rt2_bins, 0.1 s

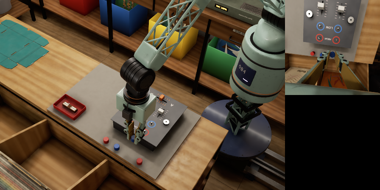R 902 154 115, 2 0 -100, -43 90 -1, 22. Base. Camera 1253 761 1154, -35 -56 -75, -87 49 4

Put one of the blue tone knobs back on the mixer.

0 112 122 129 128 128 128 255 128 128 128
